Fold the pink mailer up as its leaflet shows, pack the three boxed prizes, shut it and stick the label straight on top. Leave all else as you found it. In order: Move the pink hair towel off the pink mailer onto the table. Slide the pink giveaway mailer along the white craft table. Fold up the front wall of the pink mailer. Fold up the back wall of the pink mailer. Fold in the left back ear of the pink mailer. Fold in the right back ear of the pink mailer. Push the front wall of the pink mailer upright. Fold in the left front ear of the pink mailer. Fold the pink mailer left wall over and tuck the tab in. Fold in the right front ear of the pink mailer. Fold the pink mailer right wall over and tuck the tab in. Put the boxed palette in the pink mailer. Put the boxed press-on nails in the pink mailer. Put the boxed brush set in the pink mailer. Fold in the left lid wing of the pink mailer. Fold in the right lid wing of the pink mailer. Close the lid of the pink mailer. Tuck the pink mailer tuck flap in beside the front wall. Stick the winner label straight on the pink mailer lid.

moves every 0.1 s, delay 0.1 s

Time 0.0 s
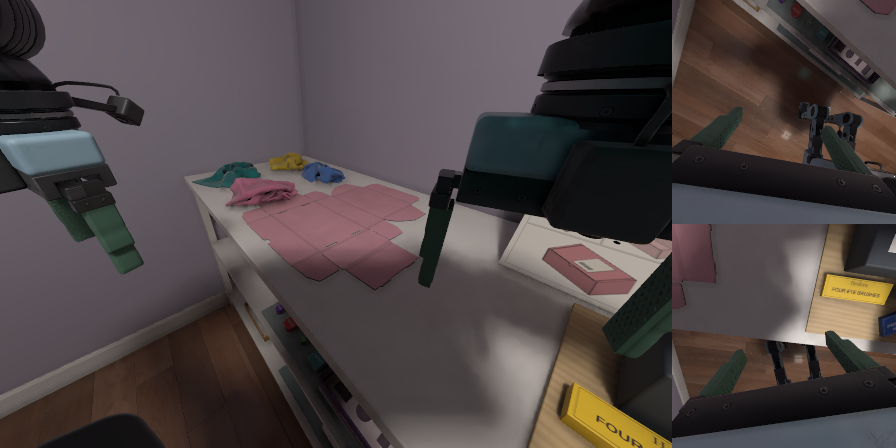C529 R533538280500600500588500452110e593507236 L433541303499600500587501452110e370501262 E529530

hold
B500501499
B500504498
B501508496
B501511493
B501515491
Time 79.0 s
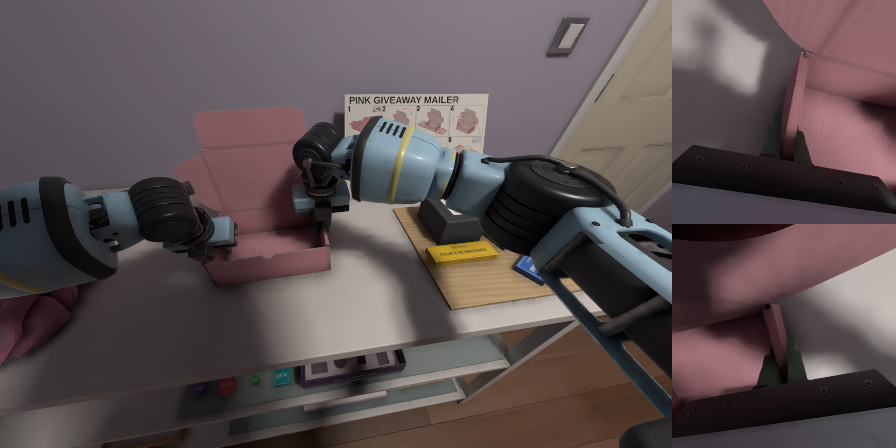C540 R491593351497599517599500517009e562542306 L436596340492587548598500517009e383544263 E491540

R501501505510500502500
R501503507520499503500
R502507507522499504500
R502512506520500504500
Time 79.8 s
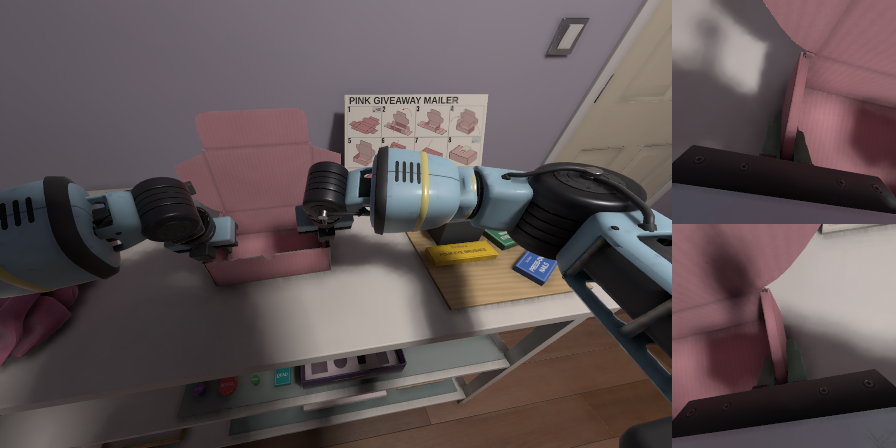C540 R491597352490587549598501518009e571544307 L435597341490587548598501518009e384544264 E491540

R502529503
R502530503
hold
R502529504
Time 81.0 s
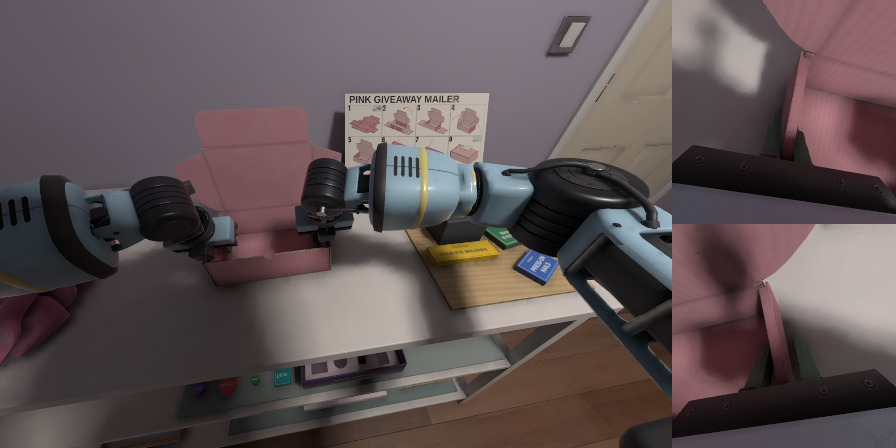C540 R492596349492589545598499518030e571542306 L436596340491587548598501518009e383543263 E491540

R514450477 L499505501
R528453479500502501500 L500501502500500500500
R545462486497508503500 L500500502
R557474494494515505508
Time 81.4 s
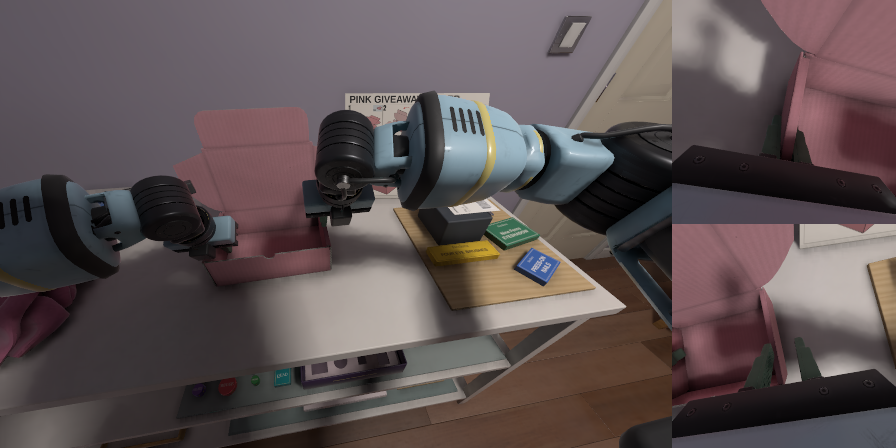C540 R501575340492588547599501516030e580532304 L436596340490588547598501518009e384543263 E491540

R564482499491521507500
R564486501490524507519e546497481 L500500500
R565492504490525506500 L505500500
R565497507491525505515 L511500500
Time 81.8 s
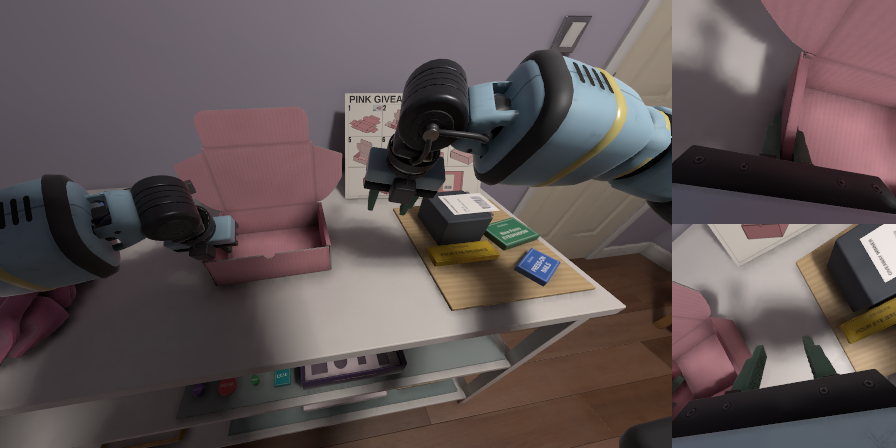C540 R528568340497593538598510483052e601530296 L436596340490588547598501518009e384543263 E491540

R566502509491525504500 L518500500500501500500
R565504510491525503515 L522500500e513497511
R564505510492525502500 L519501500500501500500
R565506510493525502514 L514501500
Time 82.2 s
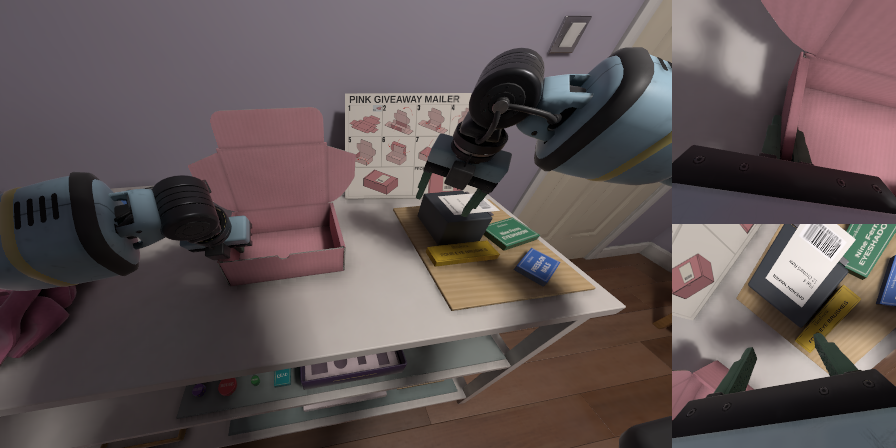C540 R557568344503597525583511446081e616532288 L444596340491587548599501517009e388543266 E491540

R565507510494525501500e518504485 L507501500
R564507510494526500500e513501488 L503500500500501500522
R564509511494526499500e510501490
R562512510494525498500 L500499498500500500520
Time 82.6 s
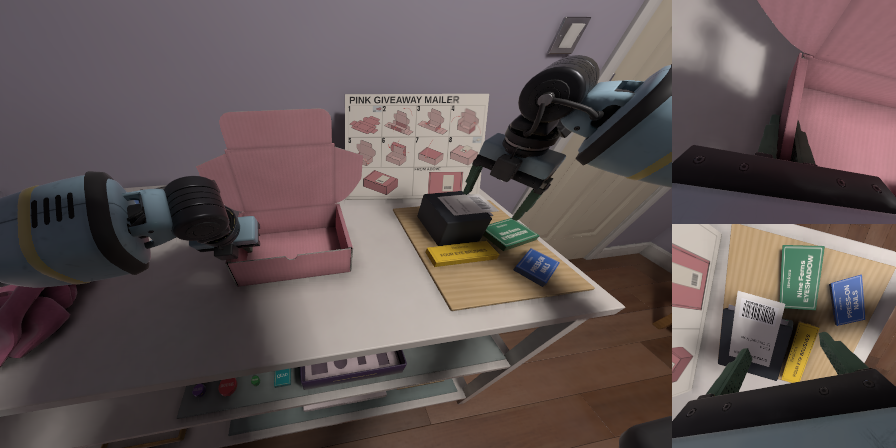C540 R586572349509599512556505417095e624534281 L447596341491587548599501516022e390543268 E491540

R553512509497517498500 L501483491
R542512507499508499500 L501464482500500500503
R524507503 L496452476e489475488
R507502501500501499500 L486447477499500498504e482474481
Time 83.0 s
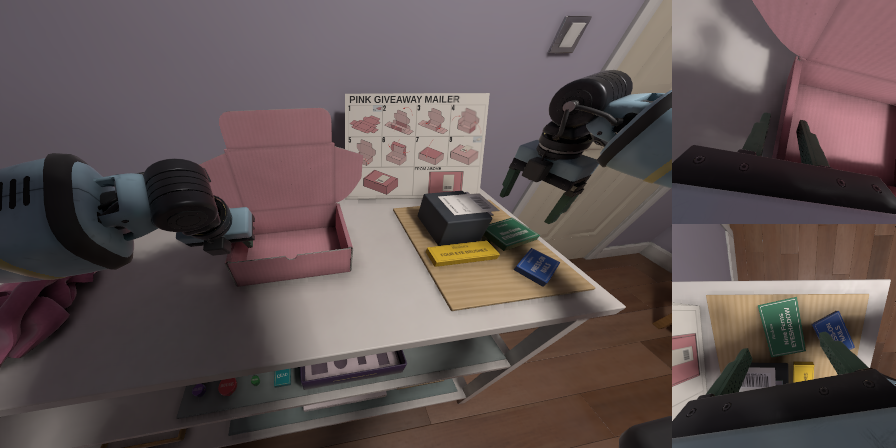C540 R607577352513599505537500407095e627536278 L447585335491587548599501516038e388539266 E491540

L470449484494500490500e474483470
Re498499500 L457455492490501481503e469494465
L456465497487501477500e475501470
L464471499487501478500
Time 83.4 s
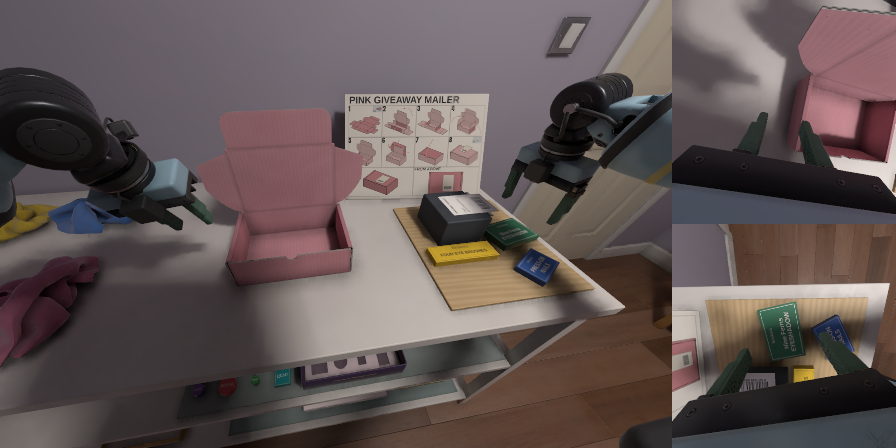C540 R608577352513599505536499407095e627536278 L433565329509592538597484516045e378532255 E491540

L481484500492501487500
L494496500
hold
L500501500500499500500
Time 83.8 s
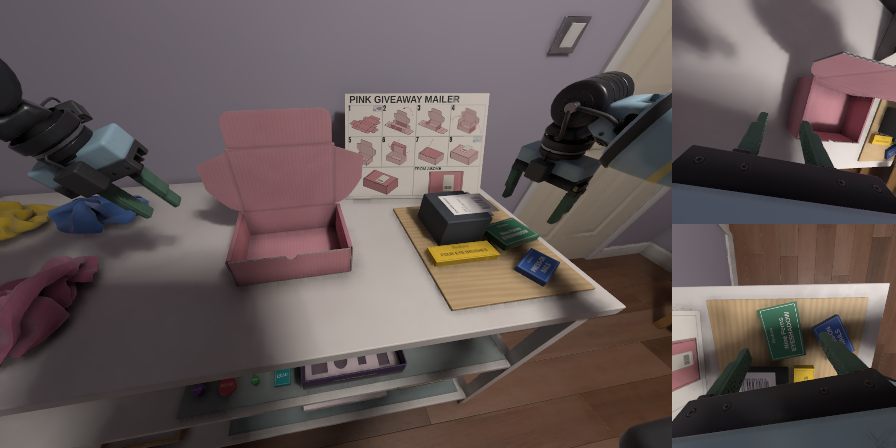C540 R608577352513599505536500407095e627536278 L426559328525592529594470517045e374532250 E491540

R500500500
hold
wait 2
L501499499
L501499498
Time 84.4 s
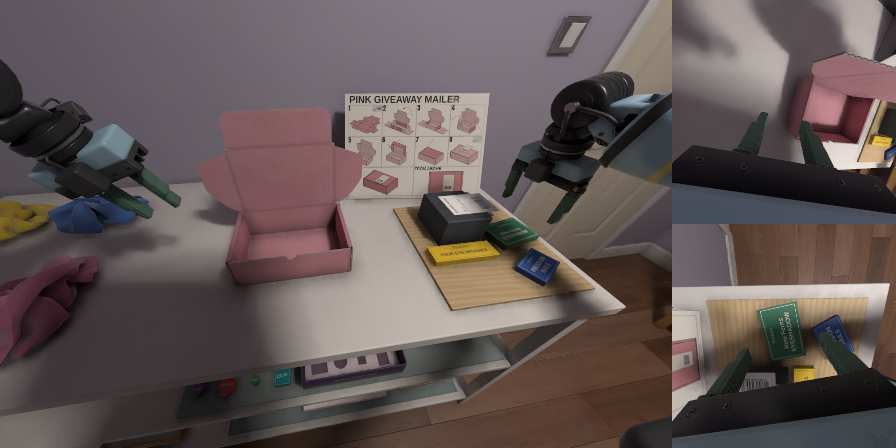C540 R608577352513599505536500407095e627536278 L426559328525592529594469518045e374532250 E491540

hold
hold
hold
R507524506
R513547510500501500497
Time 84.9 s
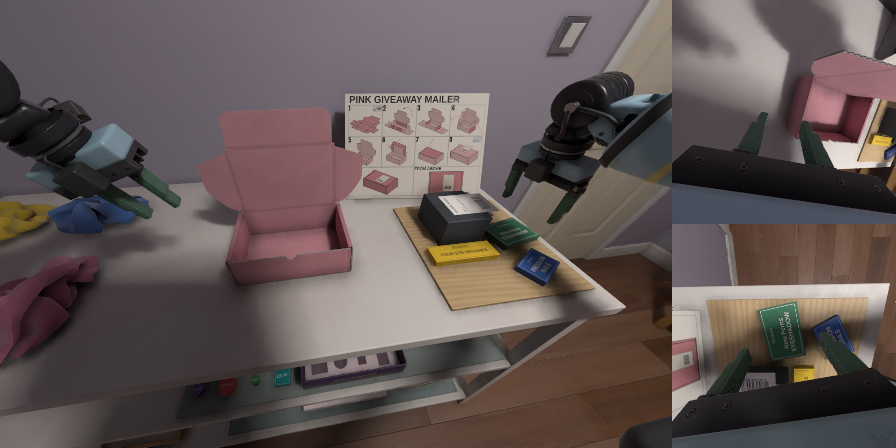C540 R608577352513599505536500407095e627536278 L426558328525592529594469518045e374532250 E491540

R513551508
R508539504501501500497
R504522501
R501507500500500500497
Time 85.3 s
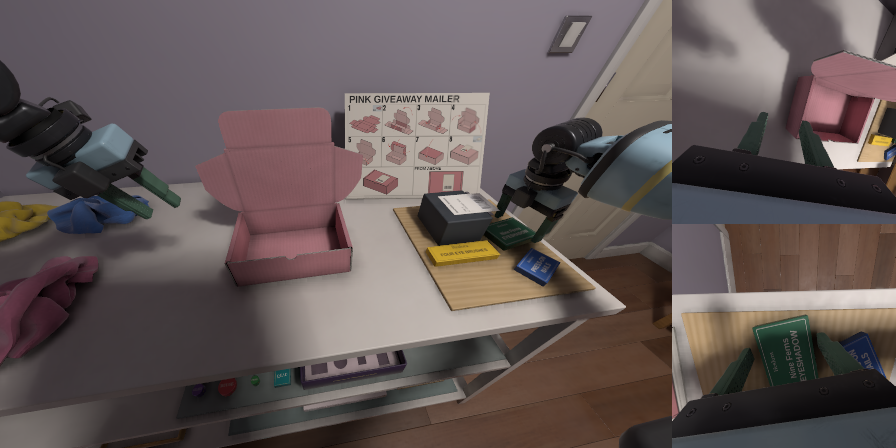C540 R612596356513599505535500406089e627543278 L426559328525592529594470518045e374532249 E491540

hold
R500500501500500500497
R500500500
R500500500500500500497
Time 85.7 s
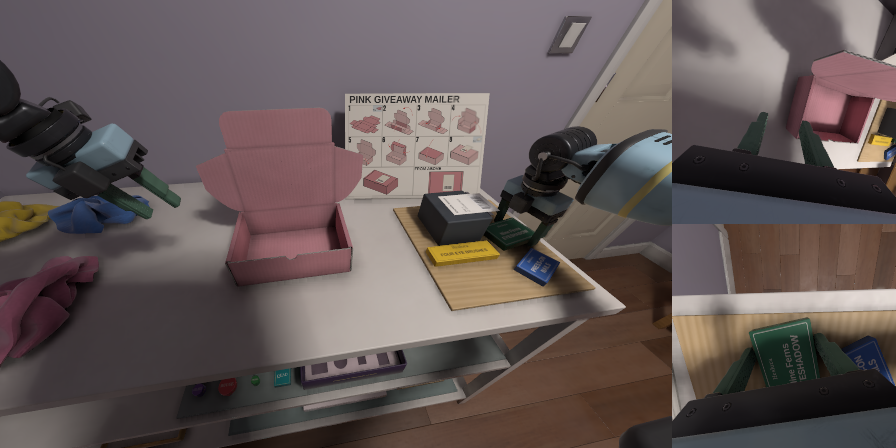C540 R613598356513599504535500406083e628544279 L426559328525592529594469518045e374532250 E491540

hold
R500500500500500500497
hold
R500500500500500500497
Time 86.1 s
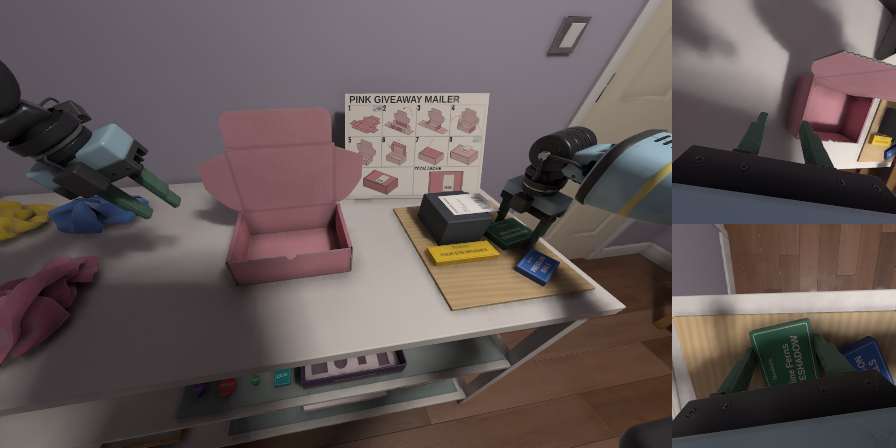C540 R613598356513599505535500406077e628544279 L426559328525592529594469518045e374532250 E491540

hold
R500500500500500500497
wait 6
R500500499
hold
hold
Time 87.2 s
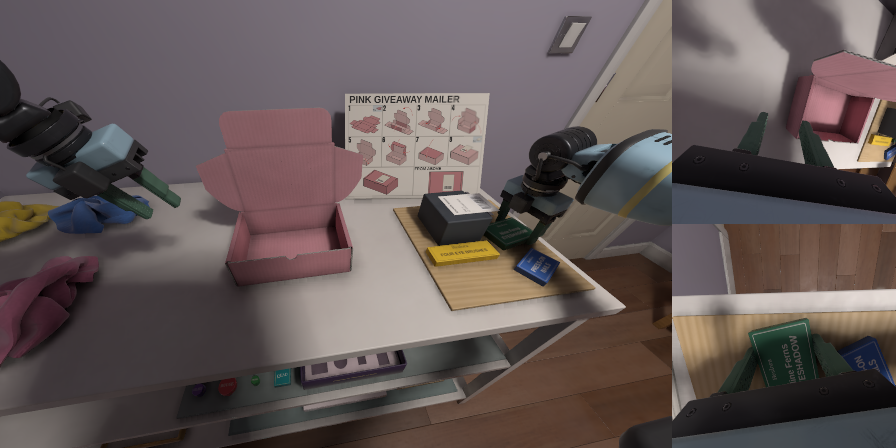C540 R613598356513599505535500406074e628544279 L426559328525592529594469518045e374532250 E491540

hold
R509482497
R518464491
R517455476
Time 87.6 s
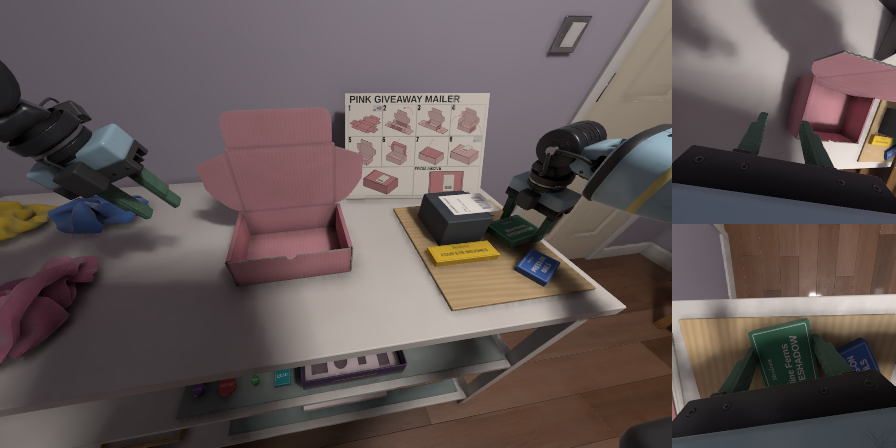C540 R615592354514599505535500406074e628543278 L426559328525592529594469518045e374532249 E491540

R507456464
R486462465
R464472474500499501500
R447486488499497501500e492491509
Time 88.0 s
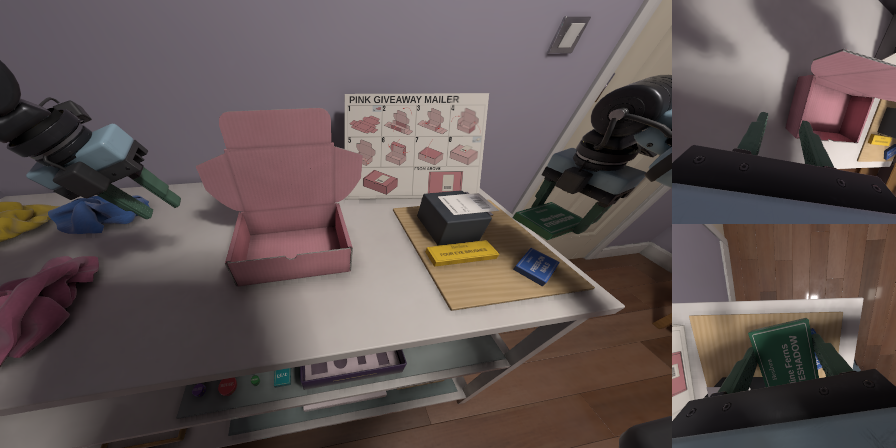C540 R614575341513599505535500406074e635539269 L426558328525592529594469518045e374532250 E491540

R438496499499493500500
R433499504499485500500
R433500504498478501500
R434500503498474502500
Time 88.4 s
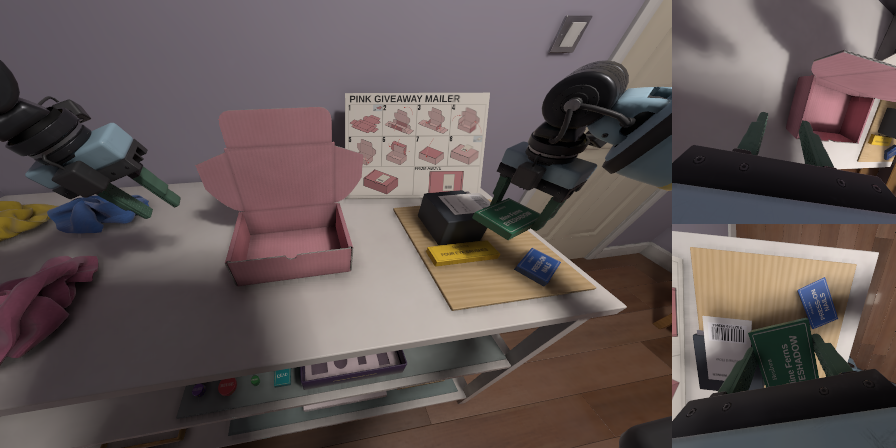C540 R587572340512599506550499414074e629535276 L426558328525592529594470518045e374532249 E491540

R435500503499473502500e471493526
R435500504500473501500
R434499504500474501500
R434500503500474501500
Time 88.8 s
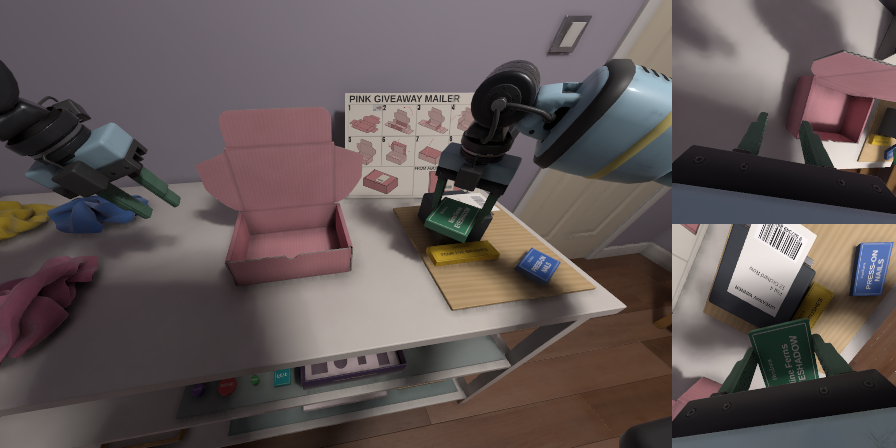C540 R558572341507599509581499441074e616533288 L426558328525592529594470518045e374532250 E491540

R435500503501474501500
R435499504501474500500e455496521
R434499503501473500500e453495518
R435500501501473500500e452497515
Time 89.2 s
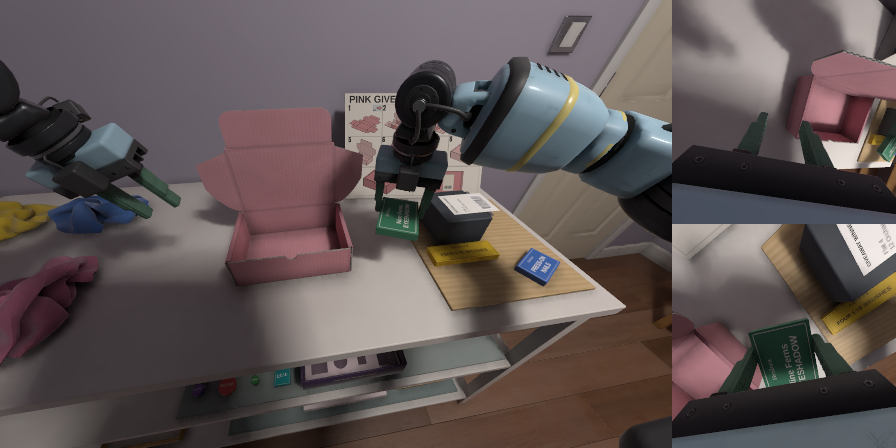C540 R529573343503599511597500477074e597532299 L426558328525592529594470518045e374532250 E491540

R435500500502475500500e450498512
R435499499502480500500e447496508
R434499498501485500500
R435499498501492500500
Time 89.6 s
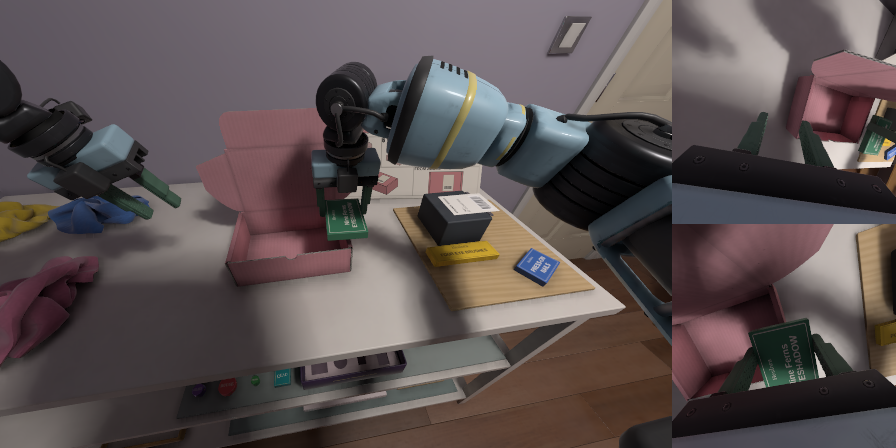C540 R500573342499599513599499512074e574531304 L426559328525593529594470518045e374532250 E491540

R435500498
R437505498
R442514499
R463535503
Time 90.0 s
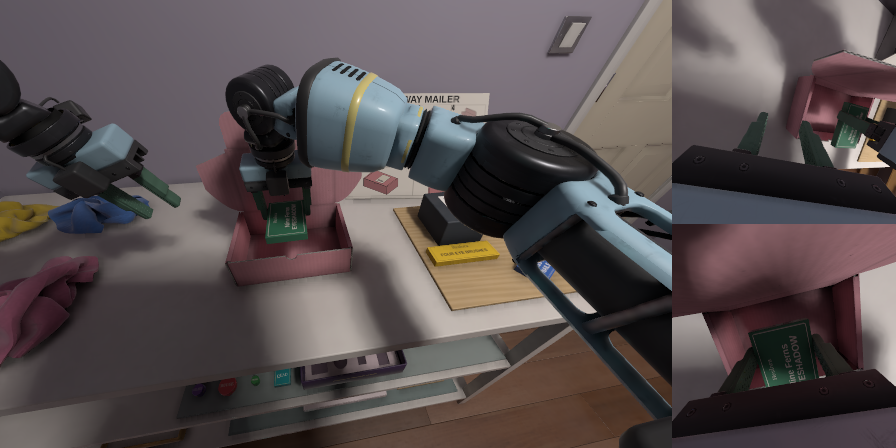C540 R471575341498599513599499517074e545530302 L426559328525592529594470518045e374532250 E491540

R484553506
R497554507
R500543506501501501514
R501524503
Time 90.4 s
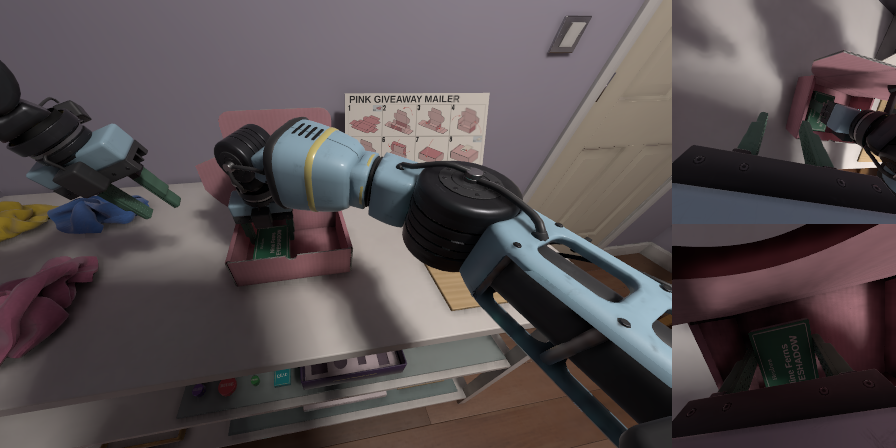C540 R464595342498599513599500516074e534540299 L426559328525592529594470518045e374532249 E491540

R501508501500500500500
hold
hold
hold
R501477497
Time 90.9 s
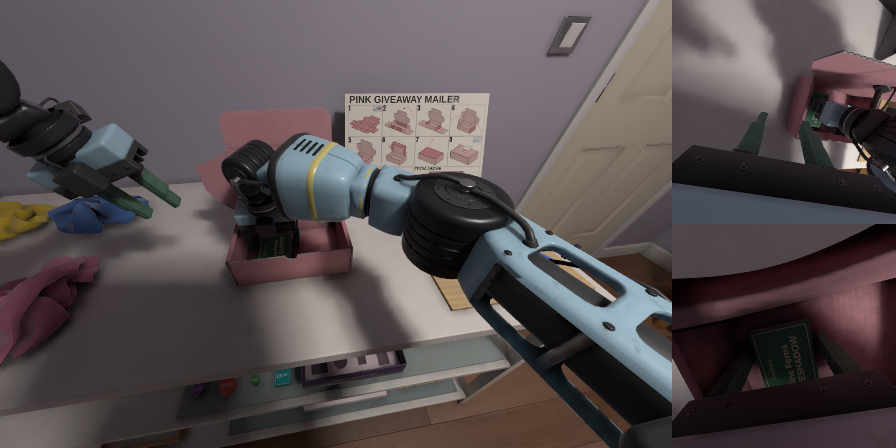C540 R464599343498599514599500516088e534544300 L426559328525592529594469518045e374532250 E491540

R502453495
R508441493
R517445492
R537463495
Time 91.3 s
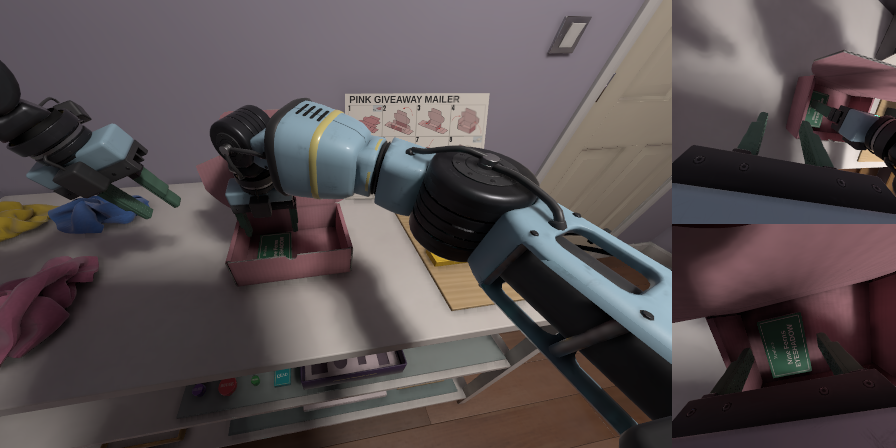C540 R465583341498599514599500516088e536535300 L426559328525592529594469518045e374532250 E491540

R556483497
R565496498499503500500
R565500497499507500497
R565502497498512500500
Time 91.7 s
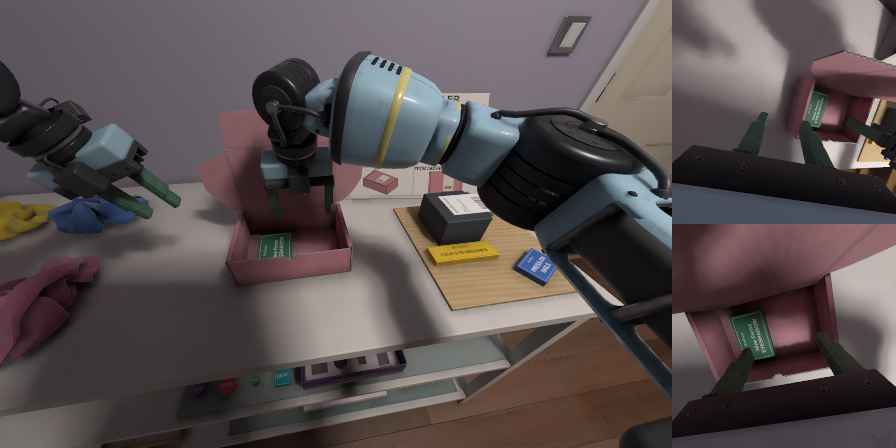C540 R487572340498599515599500514088e560530304 L426559328525592529594469518045e374532249 E491540

R565503497498516500497
R566503496498518500500e558501489
R566501494498519500500
R565500492499519499500
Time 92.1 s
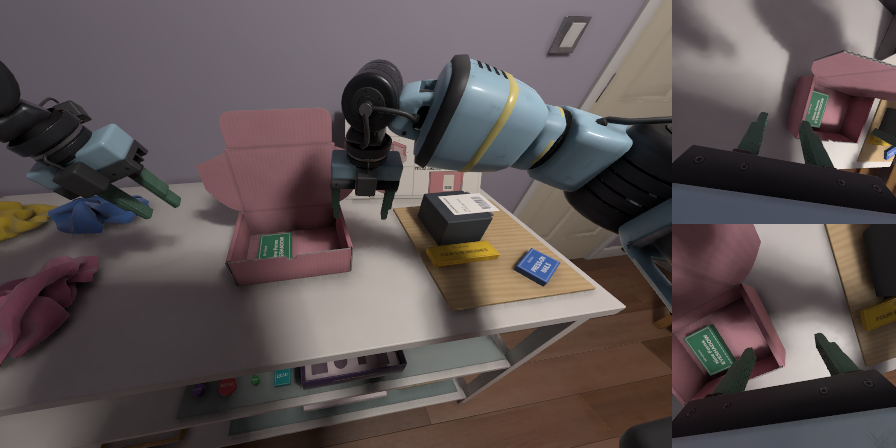C540 R512572339500599514600501496083e586531302 L426559328525592529594469518045e374532249 E491540

R564500491499518499497
R565500490499518500500
R565499490499518500497
R564499491500518499500e542502469
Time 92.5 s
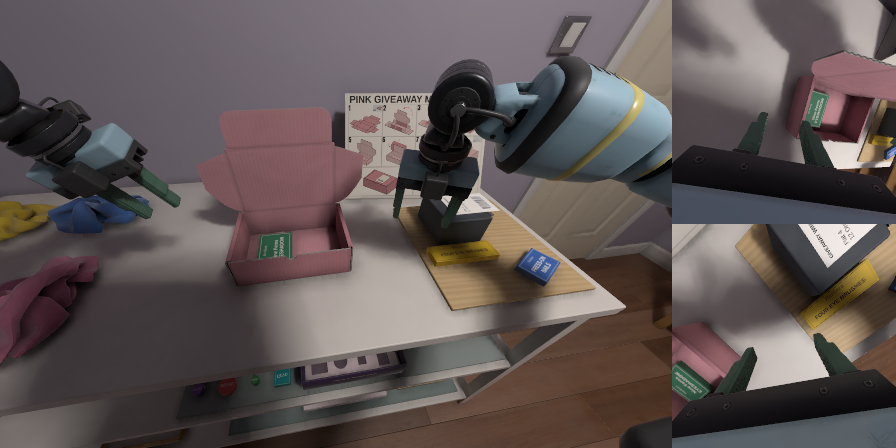C540 R545572335504599512594500465080e610533292 L426558328525592529594469518045e374532249 E491540

R564500491500518499500e541502465
R563501490500518500500
R564502491500518499500
R564506491500518499500
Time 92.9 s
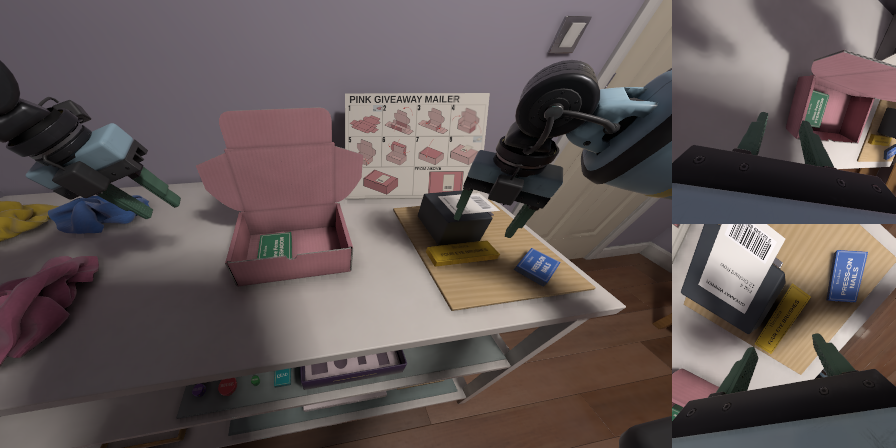C540 R573572331507599511580500440077e628535277 L426558328525592529594469518045e374532250 E491540

R561509491500517499500
R553510492500511499500
R543509494
R524505497
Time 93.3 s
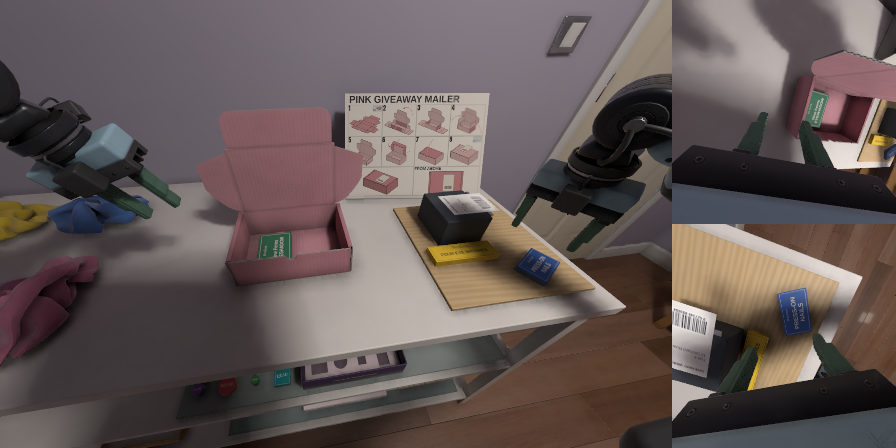C540 R600575327511599509564500423077e639540262 L426558328525592529594469518045e374532250 E491540

R507502499
hold
hold
hold
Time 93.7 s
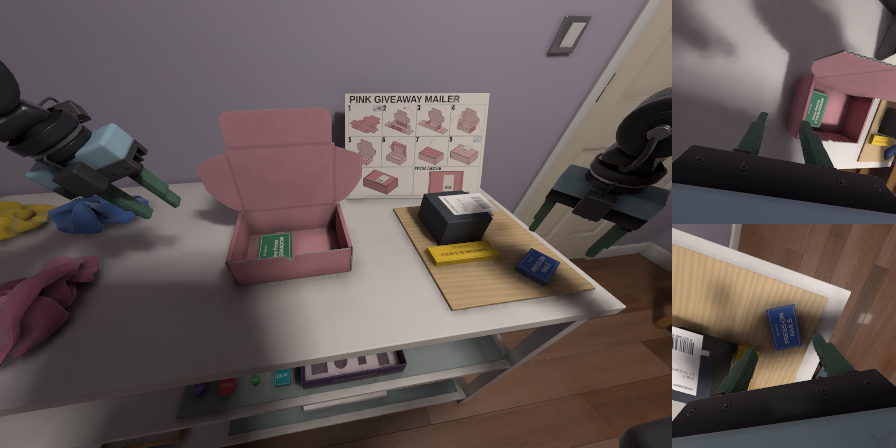C540 R606576326511599509564500423077e641541258 L426558328525592529594469518045e374532250 E491540

hold
R502525502500502500500
R505548503500503500497
R506550503
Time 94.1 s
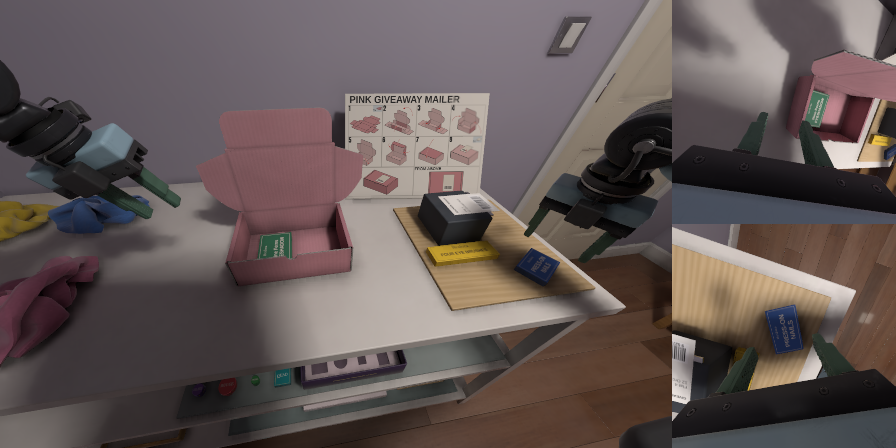C540 R606580327511599508563499422077e641542258 L426558328525592529594469518045e374532250 E491540

R505539503501500500497
R503521502
R501507500500500500497
hold
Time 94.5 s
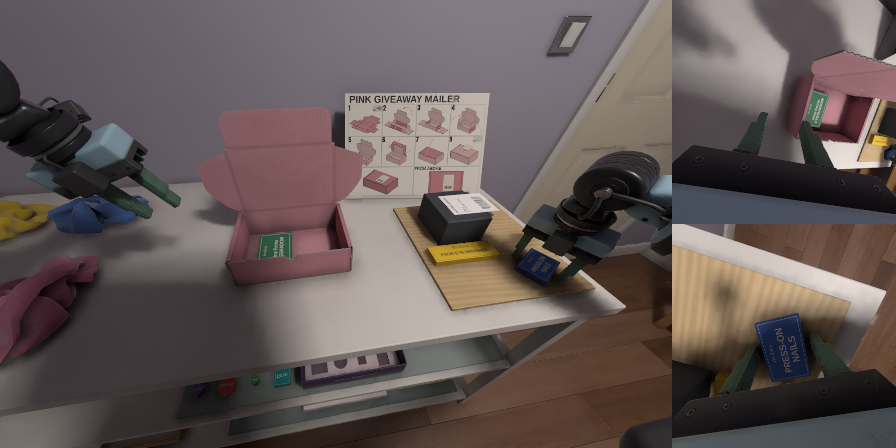C540 R608598328511599509562500422068e642545256 L426558328525592529594469518045e374532250 E491540

R500500500500500500497
R500500500
R500500500500500500497
hold
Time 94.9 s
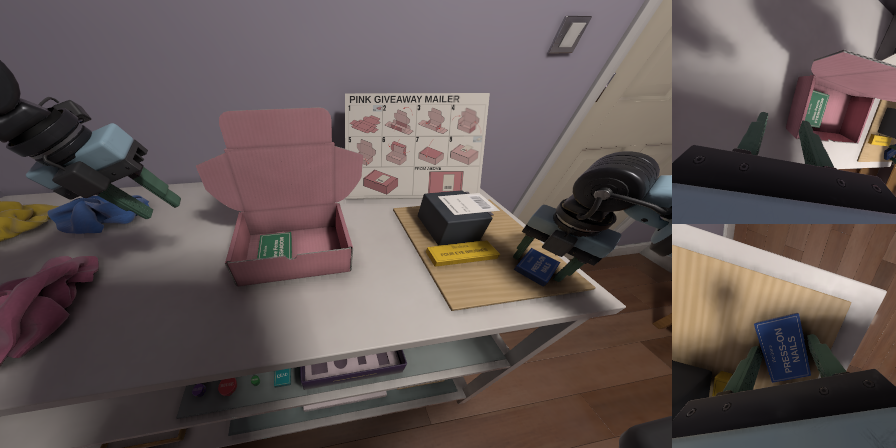C540 R608598328511599509562500422065e642545256 L426558328525592529594469518045e374532250 E491540

R500500500500500500497
hold
R500500500500500500497
hold
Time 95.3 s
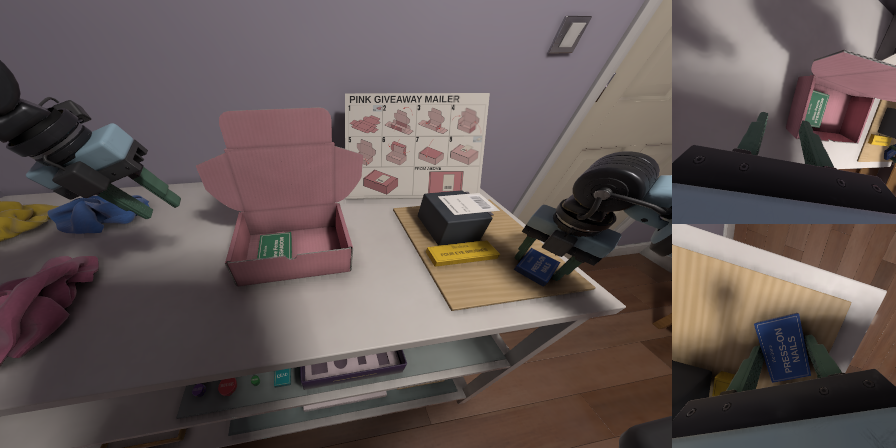C540 R608598328511599509562500422056e642545256 L426558328525592529594469518045e374532250 E491540

R500500500500500500497
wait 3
R497480499e500493501
R494459499e499489504
R487447500500497501500e495488511
